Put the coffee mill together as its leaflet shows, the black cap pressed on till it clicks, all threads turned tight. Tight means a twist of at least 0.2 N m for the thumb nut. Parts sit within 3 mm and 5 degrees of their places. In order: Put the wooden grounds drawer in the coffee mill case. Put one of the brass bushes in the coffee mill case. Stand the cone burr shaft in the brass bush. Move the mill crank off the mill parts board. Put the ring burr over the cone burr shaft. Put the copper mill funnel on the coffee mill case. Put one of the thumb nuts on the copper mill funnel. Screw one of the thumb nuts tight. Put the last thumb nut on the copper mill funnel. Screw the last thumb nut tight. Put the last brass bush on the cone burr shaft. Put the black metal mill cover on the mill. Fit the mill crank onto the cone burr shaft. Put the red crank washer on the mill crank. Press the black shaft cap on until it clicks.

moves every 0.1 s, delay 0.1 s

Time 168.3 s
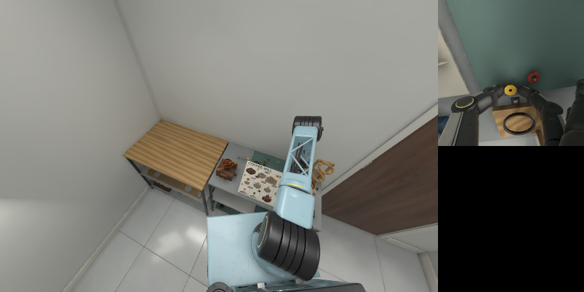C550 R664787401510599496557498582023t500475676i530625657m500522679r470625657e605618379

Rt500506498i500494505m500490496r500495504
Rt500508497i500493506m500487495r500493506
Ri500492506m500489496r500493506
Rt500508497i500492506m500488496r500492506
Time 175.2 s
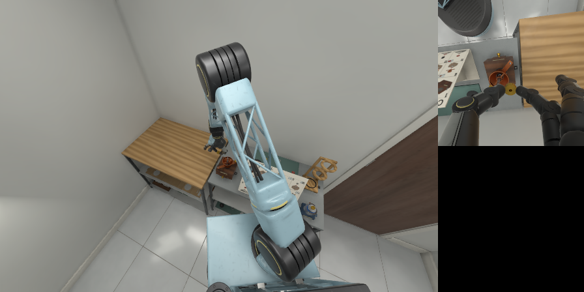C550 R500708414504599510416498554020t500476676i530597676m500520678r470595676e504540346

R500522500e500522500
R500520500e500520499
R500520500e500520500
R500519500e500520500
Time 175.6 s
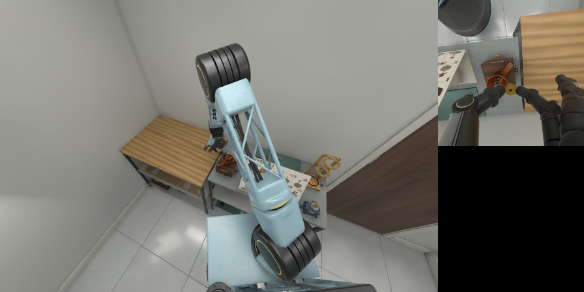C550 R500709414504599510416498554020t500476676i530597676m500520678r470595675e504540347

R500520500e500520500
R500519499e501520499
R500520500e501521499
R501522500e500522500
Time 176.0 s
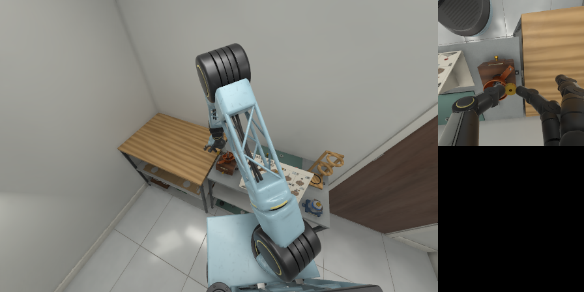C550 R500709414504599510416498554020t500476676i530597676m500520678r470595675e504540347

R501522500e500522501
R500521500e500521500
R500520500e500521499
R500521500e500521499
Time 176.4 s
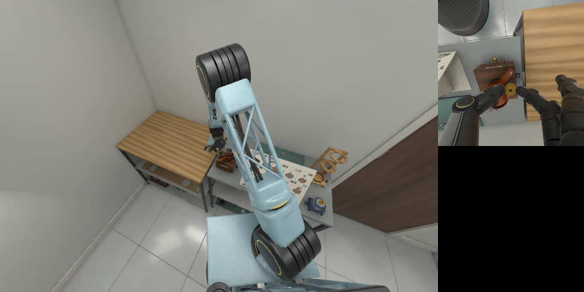C550 R500709414504599510416498554020t500476676i530597676m500520678r470595676e504540347

R500521500e500521500
R500520500e500520500
R500518500e500518498
R500514500e501516496
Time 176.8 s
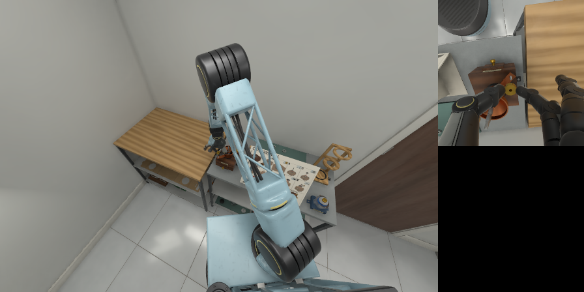C550 R500709414504599510416498554020t500476676i530597676m500520678r470595676e504540347

R500508500e501511496
R500503499e500504498
Re500501501
hold
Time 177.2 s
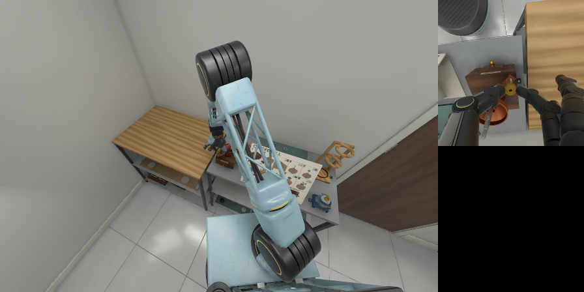C550 R500707414504599510416498554020t500476676i530597676m500520678r470595676e505540345

R501501500
hold
hold
R500503501
R500506501
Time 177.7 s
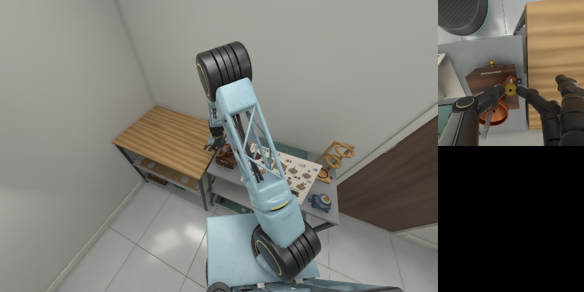C550 R500707414504599510416498554020t500476676i530597676m500520678r470595676e505540346

R500510501501499500500
R500512502
R501512501
R501511501
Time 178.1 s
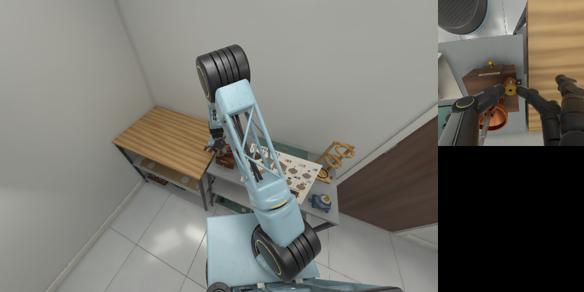C550 R500711415504599510416498553020t500476676i530597676m500520678r470595676e504543348

R501510500
R500509500
R500507500
R500504500500502500500
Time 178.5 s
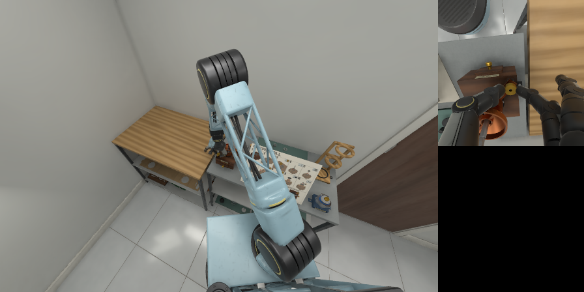C550 R501715415504599511416497554020t500476676i530597676m500520678r470595676e504546351

R501502500500510500500
R501502500500519500500
R500502500500526500500
R500501500500528500500
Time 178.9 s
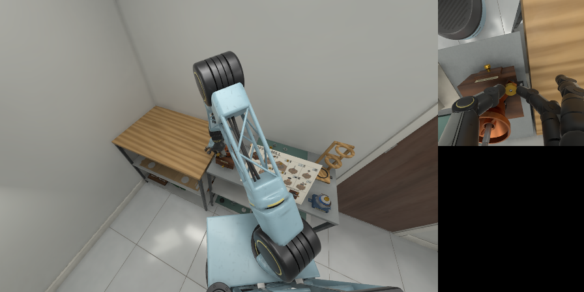C550 R500716415505599510424497565020t500477675i530597676m500520678r470595676e501547350

R500501500500526500500
R500502500500522500500
R501502500499513500500
R501501500
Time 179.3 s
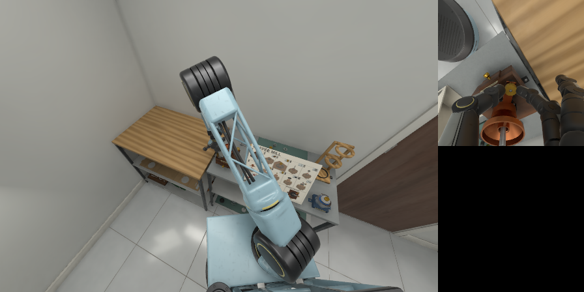C550 R500716415508599508453497588020t500477675i530597676m500520678r470595675e493550347

R501501500500501500500
hold
hold
Rt500504499m500493498r500499501
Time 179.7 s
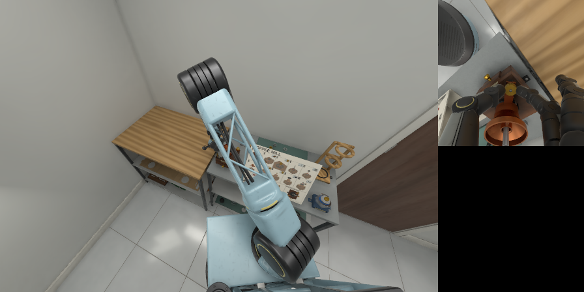C550 R500716415508599507457497590020t500477675i530597676m500520678r470595675e492550347

Rt500501500m500498500r500499500
Rt500499500m500501500r500500499
Rr500501500
Rt500499500m500501500r500501500
Rt500499500
Rt500497500i500502499m500503500r500501499
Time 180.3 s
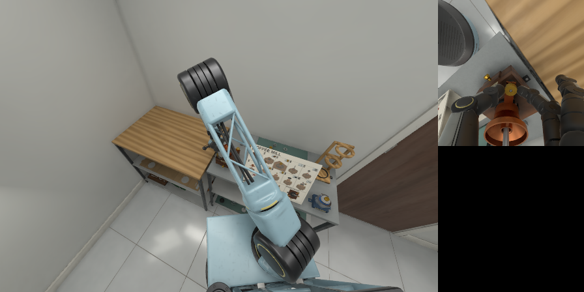C550 R500716415508599507457497590024t500475676i530597676m500522679r470596676e492550347

Rt500497500m500504500
Ri500503498r500503498
Rt500499500i500514492r500513493
Ri500516490r500521488
Ri500516489r500520488
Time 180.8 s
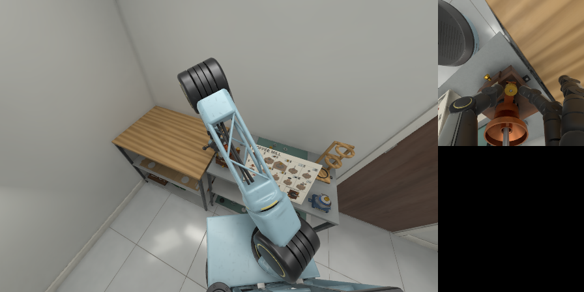C550 R500716415508599507457497590030t500472676i530606671m500526679r470603671e492550347

R499499500500500499500i500512491
R496498498501500497500i500510492r500509493
R492498496503500495500i500507494
R489499494504500494500i500504496
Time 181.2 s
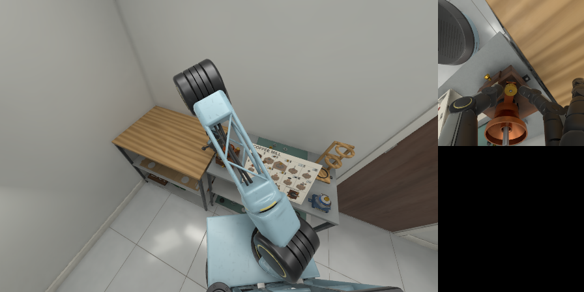C550 R499716414511599508457497590030t500472676i530621660m500526679r470622660e489551346

R491500493504500494500r500502498
R500501487
R507501484
R510500495i500501500
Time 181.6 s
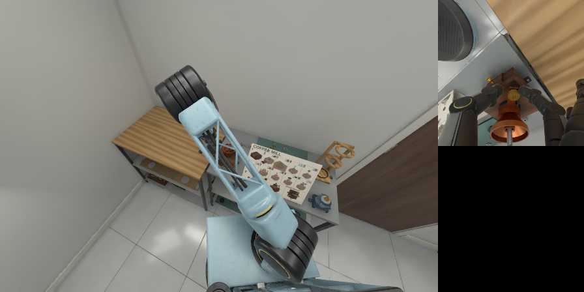C550 R498716410517598512457496590031t500472676i530624657m500527679r470624657e480552338

R510500507m500497499
R514500511m500493498
R517500508m500492498
R518500502m500491497
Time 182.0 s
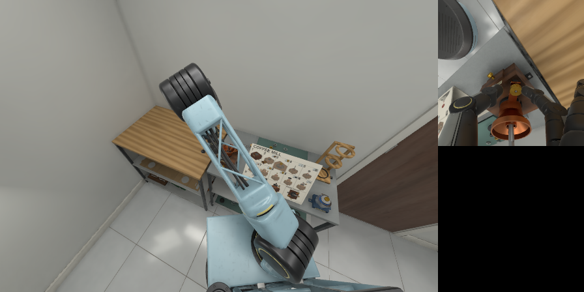C550 R502716412517598513456496590036t500472676i530625657m500532679r470624657e482551340

R515500500m500490497
R504500507m500489497e499504503
R494500517m500491498
R489500522m500499500
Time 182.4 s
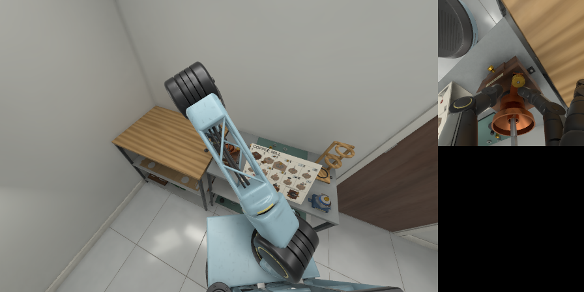C550 R505716415517598512457496590026t500472676i530625657m500522677r470624657e484551343

R491501519m500503501
R492500505m500505502
R491500492
R487500489
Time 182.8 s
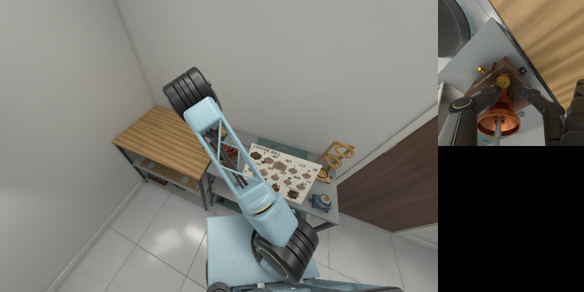C550 R502716420517598512457497590031t500470676i530625657m500524678r470624657e482555344

R483500492t500504499
R481500498
R483500500t500508499
R494500494t500510498
